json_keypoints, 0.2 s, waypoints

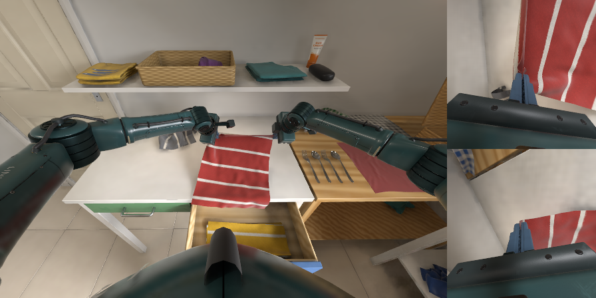R 654 -227 978, 56 5 -83, -83 1 -56, 2. L 655 32 980, 60 -19 -77, -75 18 -63, 2. Base. Head 0 43. Camera 112 0 1405, 73 0 -68, 0 -100 0
{"right": {"points": [587.0, -233.1, 1077.0, 663.2, -227.1, 983.8, 645.1, -226.9, 971.6]}, "left": {"points": [582.5, 55.2, 1072.8, 646.4, 34.3, 972.8, 663.2, 30.3, 986.9]}, "base": [0.0, 0.0, 0.000], "head": [0.000, 0.750]}

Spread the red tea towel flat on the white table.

{"right": {"points": [599.1, -235.5, 1063.1, 677.0, -231.0, 971.3, 660.7, -230.8, 959.7]}, "left": {"points": [594.5, 56.0, 1057.4, 663.1, 37.8, 960.1, 677.8, 34.2, 973.2]}, "base": [0.2, 0.0, 0.000], "head": [0.002, 0.748]}
